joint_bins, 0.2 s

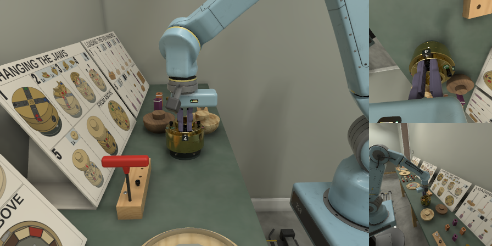R joints 22 18 11 112 -20 59 65, 483 -98 93, 0 0 -100, 100 -1 0, 9. Torso joints 434. Camera 493 474 350, -2 -92 -40, -100 3 -1

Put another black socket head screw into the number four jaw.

128 128 128 127 128 128 128 83 128
